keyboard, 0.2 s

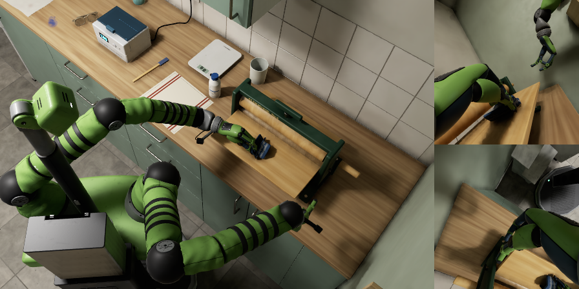R 325 1303 529, 59 46 67, -30 89 -34, 19, tips 16 17 147, 15 67 144, 6 34 83. L 146 1345 778, 72 61 -32, -56 79 25, 0, tips 20 -30 147, 16 -48 144, 7 -37 67. Camera 2412, 1 86 51, 100 -1 0

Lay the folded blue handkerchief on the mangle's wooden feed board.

R> x1 L> r3 thumb 0 6 0 index -1 -5 2
